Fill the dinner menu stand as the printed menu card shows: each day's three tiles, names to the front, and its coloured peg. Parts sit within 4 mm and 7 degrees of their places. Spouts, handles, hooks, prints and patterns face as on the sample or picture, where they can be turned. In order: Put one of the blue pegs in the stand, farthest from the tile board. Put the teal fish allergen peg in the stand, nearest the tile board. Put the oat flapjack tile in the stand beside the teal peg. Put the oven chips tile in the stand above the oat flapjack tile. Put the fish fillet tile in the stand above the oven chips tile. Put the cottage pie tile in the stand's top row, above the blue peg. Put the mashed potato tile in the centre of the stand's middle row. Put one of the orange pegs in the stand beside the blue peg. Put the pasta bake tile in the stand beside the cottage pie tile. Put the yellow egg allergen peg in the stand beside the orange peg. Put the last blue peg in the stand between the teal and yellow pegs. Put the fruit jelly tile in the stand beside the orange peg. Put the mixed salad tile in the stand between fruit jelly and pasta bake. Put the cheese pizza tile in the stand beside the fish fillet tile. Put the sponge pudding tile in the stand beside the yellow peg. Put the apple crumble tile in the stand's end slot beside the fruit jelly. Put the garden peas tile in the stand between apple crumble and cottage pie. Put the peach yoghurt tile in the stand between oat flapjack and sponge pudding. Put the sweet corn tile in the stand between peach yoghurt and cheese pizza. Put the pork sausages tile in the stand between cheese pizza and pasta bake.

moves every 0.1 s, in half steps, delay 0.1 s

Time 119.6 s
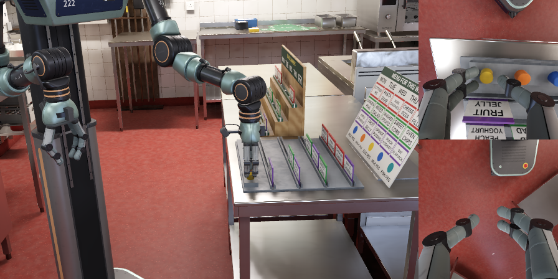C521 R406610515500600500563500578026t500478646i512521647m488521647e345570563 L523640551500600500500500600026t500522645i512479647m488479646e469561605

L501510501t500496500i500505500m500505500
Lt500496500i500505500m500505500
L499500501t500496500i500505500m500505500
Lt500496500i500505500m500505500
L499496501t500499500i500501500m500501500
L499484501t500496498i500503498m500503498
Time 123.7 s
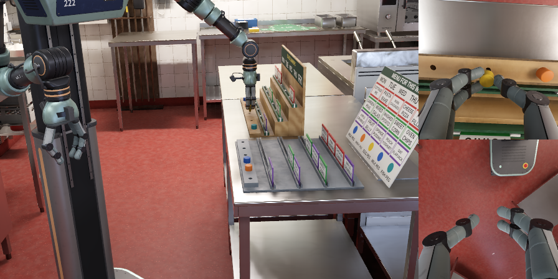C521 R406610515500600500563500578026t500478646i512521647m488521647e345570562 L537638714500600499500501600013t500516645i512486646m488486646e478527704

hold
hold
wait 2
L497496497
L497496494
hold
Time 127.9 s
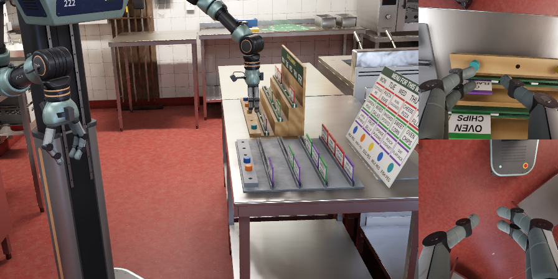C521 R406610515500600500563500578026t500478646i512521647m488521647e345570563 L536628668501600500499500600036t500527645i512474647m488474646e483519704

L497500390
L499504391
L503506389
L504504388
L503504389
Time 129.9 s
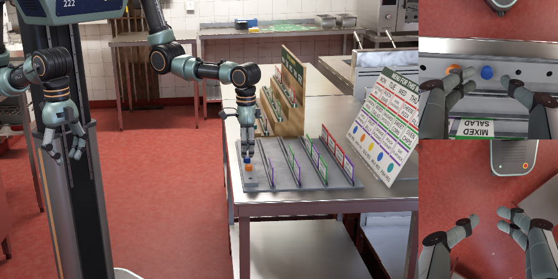C521 R406610515500600500563500578026t500478646i512521647m488521647e345570563 L523636581500600499500501600036t500527645i512474647m488474646e462571631

hold
hold
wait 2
L497498503
L499500504
hold
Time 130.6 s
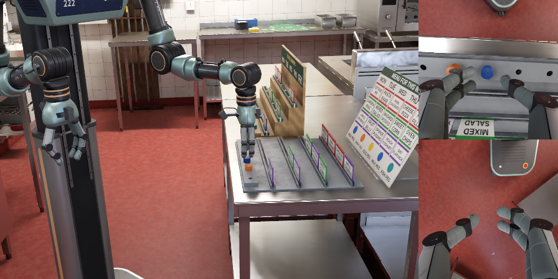C521 R406610515500600500563500578026t500478646i512521647m488521647e345570563 L523636581500600500500500600036t500527645i512474647m488474646e461571631

hold
hold
L497506500t500495500i500505500m500505500
L497516500
L499520499i500505500
L500518500t500495500i500506500m500505500
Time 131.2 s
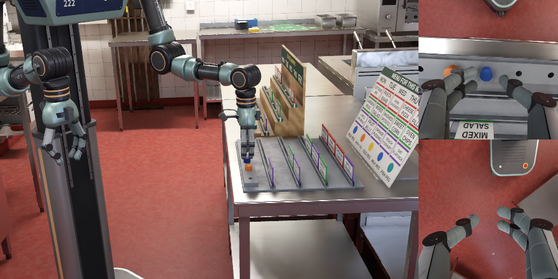C521 R406610515500600500563500578026t500478646i512521647m488521647e345570563 L523638581500600500500500600030t500523645i512477647m488477646e461571631

L499514501i500505500m500505500
L499510501t500495500i500506500
L497506500t500495500i500506500m500505500
L497502500t500496500i500506500m500505500
Lt500501500i500503500
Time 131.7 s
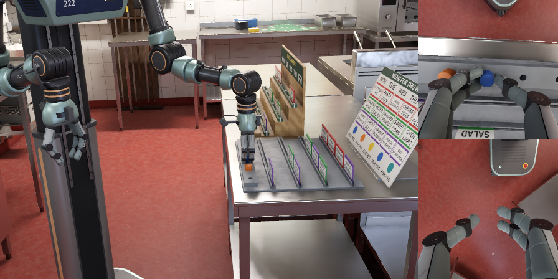C521 R406610515500600500563500578026t500478646i512521647m488521647e345570563 L523642581500600500500500600016t500517645i512485647m488484647e462571630

L499496501t500498499i500502499m500501499
L499484501t500493498i500504498m500503499
L500474503t500489496i500507497m500505498
L499466510m500506498
L500462518t500490496i500508497m500507497
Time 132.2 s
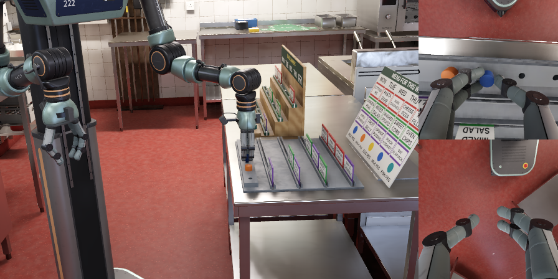C521 R406610515500600500563500578026t500478646i512521647m488521647e345570563 L523639581500600500500500600014t500516645i512486647m488485647e462571631

L501464544m500508497
L502470572501500501500t500491497
L502478593
L505482605
L505488607
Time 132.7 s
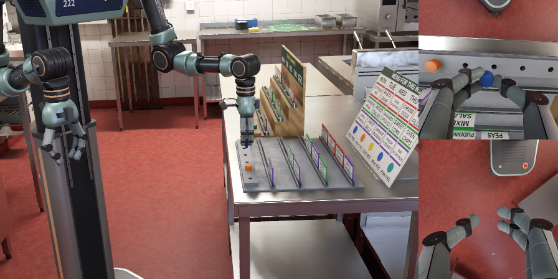C521 R406610515500600500563500578026t500478646i512521647m488521647e345570563 L524631598500600500500500600013t500515645i512486647m488485646e463570652

L504490606
L505492607
L505494605
L504496600
L505496596
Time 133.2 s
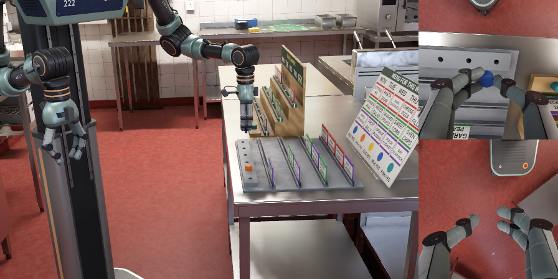C521 R406610515500600500563500578026t500478646i512521647m488521647e345570563 L526629627500600500500500600013t500515645i512486647m488485646e468557682

L509500597
L514504601
L515510603
L515514603
L516514601
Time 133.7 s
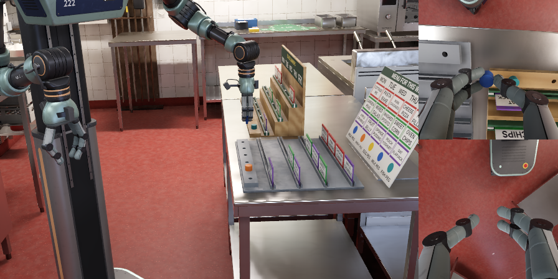C521 R406610515500600500563500578026t500478646i512521647m488521647e345570563 L529631654499600500500500600013t500515645i512486647m488485646e475535700

L518514602
L518516602
L516518595
L513516581
L510512563
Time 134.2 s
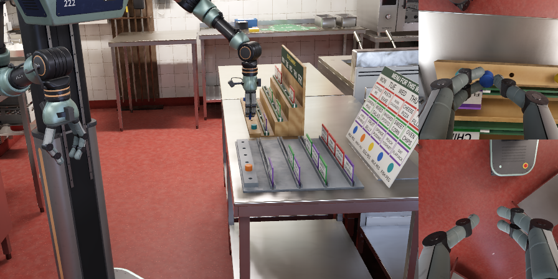C521 R406610515500600500563500578026t500478646i512521647m488521647e345570563 L534635678499600500500500600013t500515645i512486647m488485646e478526704

L506510544
L504508522
L500504508
L496500502501498499500
hold
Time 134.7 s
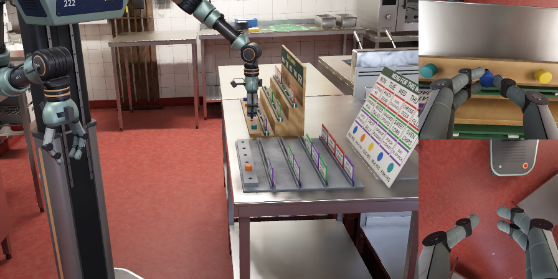C521 R406610515500600500563500578026t500478646i512521647m488521647e345570563 L536638689499600500500500600013t500515645i512486647m488485646e478528703

hold
L499498499
hold
L499500499
L500502497500502500500
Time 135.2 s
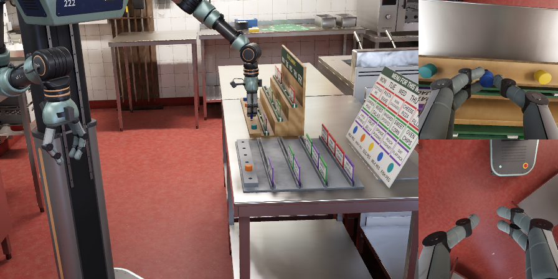C521 R406610515500600500563500578026t500478646i512521647m488521647e345570563 L536638689500600500499500600013t500515645i512486647m488485646e478528704

L500506497
L500508497
L499510499
L497510497
L499508499
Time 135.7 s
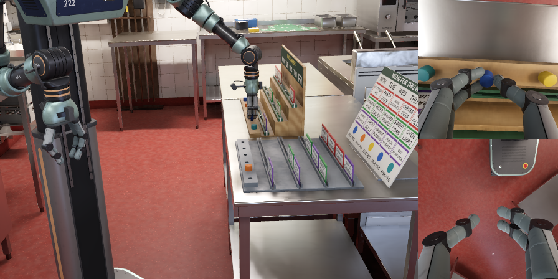C521 R406610515500600500563500578026t500478646i512521647m488521647e345570563 L536641688500600500500500600013t500515645i512487647m488485646e476532702

L497508500
L499504499
L499500499
hold
hold
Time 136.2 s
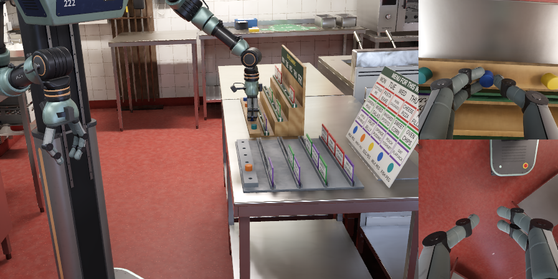C521 R406610515500600500563500578026t500478646i512521647m488521647e345570563 L536643688500600500500500600013t500515645i512487647m488485646e476534701

hold
hold
L499498499
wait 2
Lt500495499i500504499m500504499
L500500497t500501500i500501500m500501500
Lt500501500i500498500m500498500
Lt500502500i500497500m500497500
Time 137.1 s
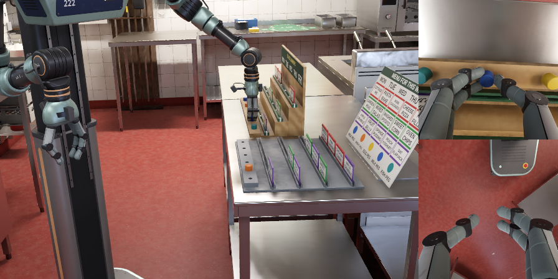C521 R406610515500600500563500578026t500478646i512521647m488521647e345570563 L536643688500600500500500600015t500517646i512486647m488485646e476535701

Lt500503500i500496500m500496500
L499496499t500505500i500493500m500495500
L497486500
L497474500
L497472494499498499500
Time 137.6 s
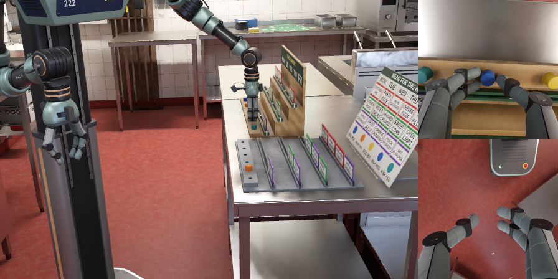C521 R406610515500600500563500578026t500478646i512521647m488521647e345570563 L536641688500600500500500600026t500522646i512479647m488479646e477531702

L496474483499494499500
L494470459499486499500
L495464434499476499500
L494458411500470497500
L492458401500466497500
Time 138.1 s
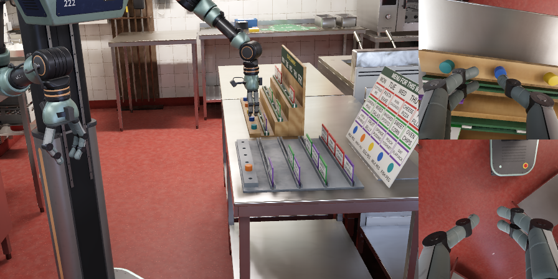C521 R406610515500600500563500578026t500478646i512521647m488521647e345570563 L536633678501600499486501599028t500522646i512478647m488479646e480524704

L492458396500464497500
L493462394499464499500
L493464391497464497500
L494470390498462496500
L494476390498464496500
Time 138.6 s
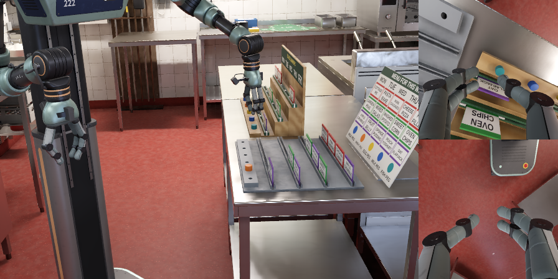C521 R406610515500600500563500578026t500478646i512521647m488521647e345570563 L535623649504600500455502589028t500522646i512478647m488479646e478537698

L496482388498464496500
L496490388498464496500
L496492388497466497500
L494486387496464496500
L494480390497464494500
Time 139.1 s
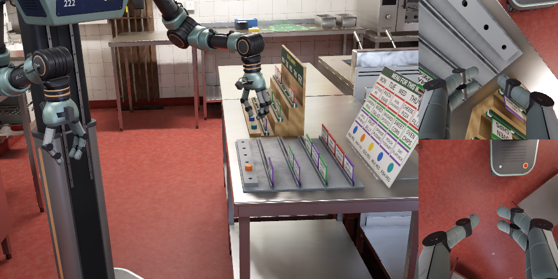C521 R406610515500600500563500578026t500478646i512521647m488521647e345570563 L534620622507600500430505572028t500522646i512478647m488479646e472559677

L493482391497466494500
L494486390497466497500
L499494391497466497500
L503502389496464496500
L505512394496464496500
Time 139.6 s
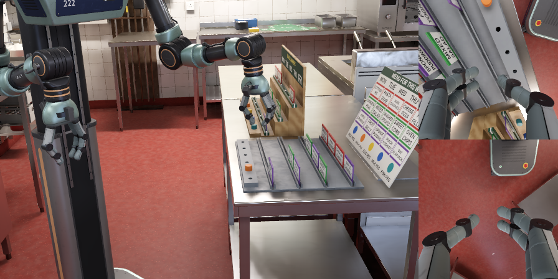C521 R406610515500600500563500578026t500478646i512521647m488521647e345570563 L534617592510599500411509545028t500522646i512478647m488479646e468570643

L508520396496466496500
L509526395494466495500
L509528400494468495500
L509526416496472496500
L506524430496476496500
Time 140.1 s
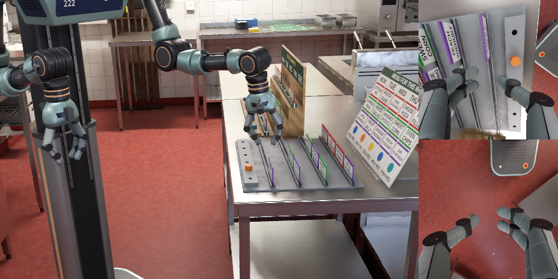C521 R406610515500600500563500578026t500478646i512521647m488521647e345570563 L537624561514599500402514511028t500522646i512478647m488479646e469564611

L505518456497484497500
L503512476497490497500
L500506492
hold
hold
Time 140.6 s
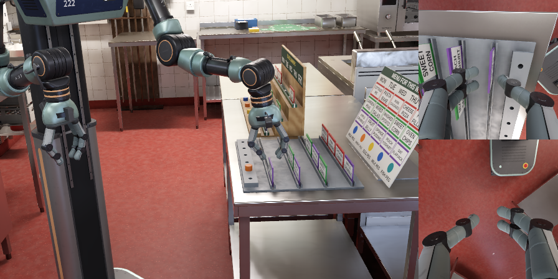C521 R406610515500600500563500578026t500478646i512521647m488521647e345570563 L538628552516599500401516500028t500522646i512478647m488479646e471561606

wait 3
L500498503
hold
L500498503
hold
hold
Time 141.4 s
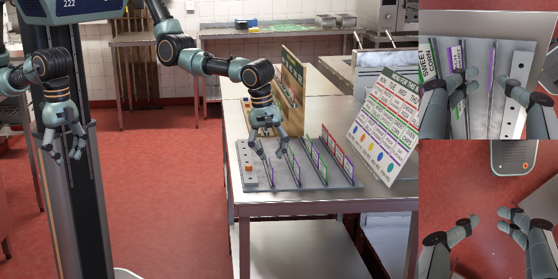C521 R406610515500600500563500578026t500478646i512521647m488521647e345570563 L538628552516599499401516500028t500522646i512478647m488479646e471561606

hold
L497512503t500494500i500506500m500505500
L497526503501498501500
L497530503t500494500m500505500
L499526501500500500500t500494500i500506500m500505500
L499520501t500494500i500506500m500505500
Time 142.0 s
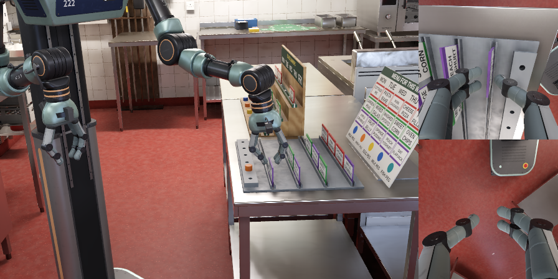C521 R406610515500600500563500578026t500478646i512521647m488521647e345570563 L538633552515599500401515499017t500517646i512483647m488483647e472560606

L499512499t500494500i500506500m500505500
L497506500t500494500i500506500m500505500
Lt500494500i500506500m500505500
Li500506500m500505500
L499496501t500498499i500502499m500501500
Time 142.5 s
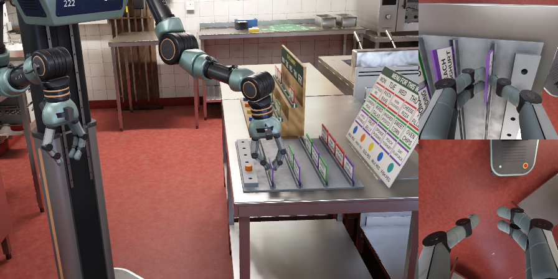C521 R406610515500600500563500578026t500478646i512521647m488521647e345570563 L538636552515599500401515499002t500509646i512490647m488490647e473560605

L499484501t500495497i500505497m500503498
L500472503t500491495i500507496m500505497
L499460510t500489495i500509496m500507497
L497454521500502500500
L493450550500504500500
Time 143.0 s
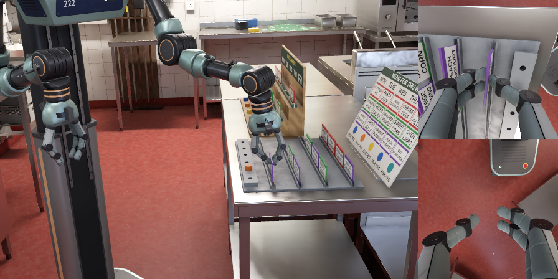C521 R406610515500600500563500578026t500478646i512521647m488521647e345570563 L538630553516599500401516499000t500508645i512492647m488490646e470562608

L490454577501504501500
L489460595501504501500
L488466603501506501500
L488472605501506501500
L488476608503504500500
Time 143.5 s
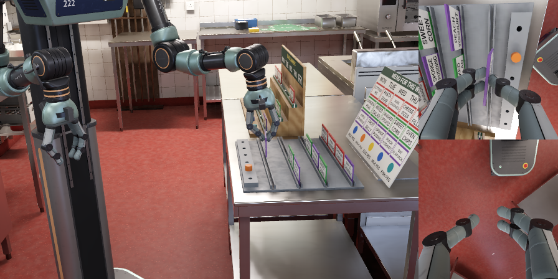C521 R406610515500600500563500578026t500478646i512521647m488521647e345570563 L535619576515599500401515504000t500507645i512492647m488490646e465570629

L490482607503504500500
L490484610503506503500
L490486610501506501500
L491488608501504501500
L496490609501504501500
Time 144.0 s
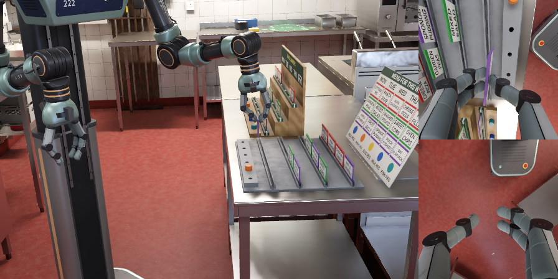C521 R406610515500600500563500578026t500478646i512521647m488521647e345570563 L533615605515599501401515509000t500507645i512492647m488490646e467567662

L503490607501504501500
L512494606501506501500
L522498595
L531502582501504501500
L533504559
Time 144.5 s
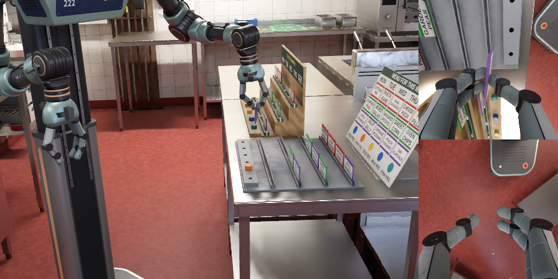C521 R406610515500600500563500578026t500478646i512521647m488521647e345570563 L535614630514599501402513513000t500507645i512492647m488490646e475548689

L529506537501502499500
L519504515501502499500
L510502504
Li500508497m500508497
hold
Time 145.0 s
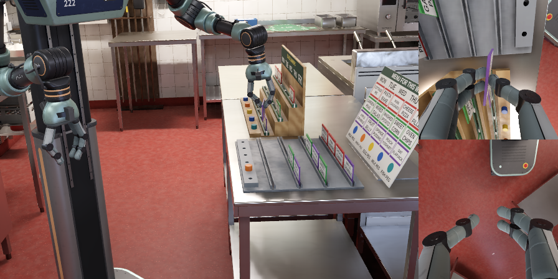C521 R406610515500600500563500578026t500478646i512521647m488521647e345570563 L542616639514599502402513515000t500507645i512492647m488490646e479541693

hold
hold
hold
L496496499
hold
hold
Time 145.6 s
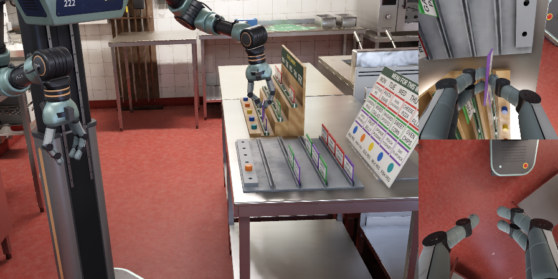C521 R406610515500600500563500578026t500478646i512521647m488521647e345570563 L542615639514599502402513515000t500507645i512491647m488491646e479541693

hold
B502500504
B508502518
L499498499 B516504535
B523506551
B528508560
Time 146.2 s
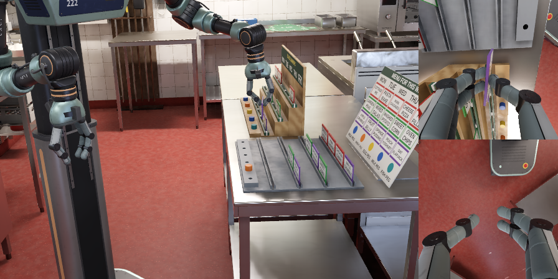C521 R415609515501600500557499582026t500478646i512521647m488521647e355570556 L542615648514599503401514508000t500507645i512491647m488491646e476541698

B528508561
B526507556
B521506546
B512504528
hold
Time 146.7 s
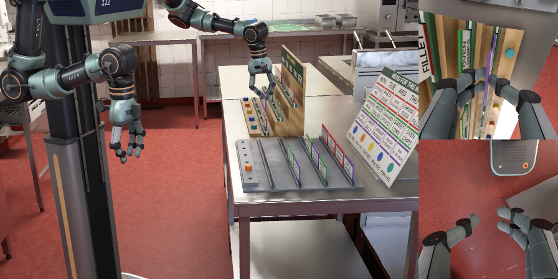C521 R448610516500600500539500592026t500478646i512521647m488521647e376570546 L546616672512599505401513489000t500507645i512491647m488491646e470541708

hold
hold
hold
hold
hold
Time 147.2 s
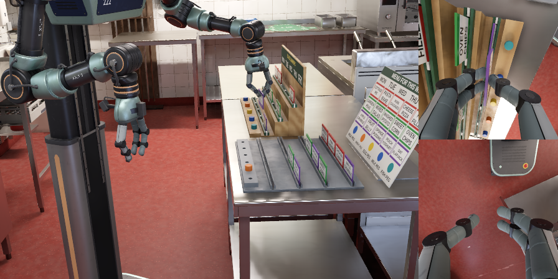C521 R447610517500600500539500592026t500478646i512521647m488521647e376570546 L544615673513599506402514488000t500507645i512491647m488491646e469541708

hold
hold
hold
hold
L498498511
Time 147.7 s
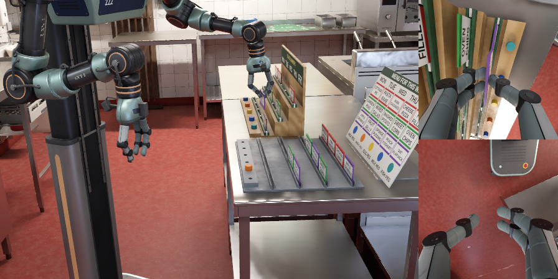C521 R448610517500600500539500592026t500478646i512521647m488521647e376570546 L545616673513599506402513488000t500507645i512491647m488491646e469541708

L500500530500502500500
L500504557
L501506582501504501500
L502506596501506501500
L502506605501506501500
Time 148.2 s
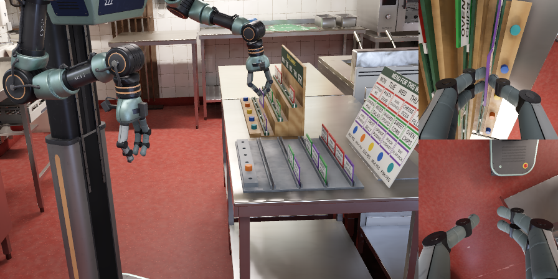C521 R448610517500600500539500592026t500478646i512521647m488521647e376570546 L545617687512599506401513490000t500507645i512491647m488491646e472527716

L501504606
L502504605503504500500
L502508605503506500500
L501512606501506501500
L501520603501506501500
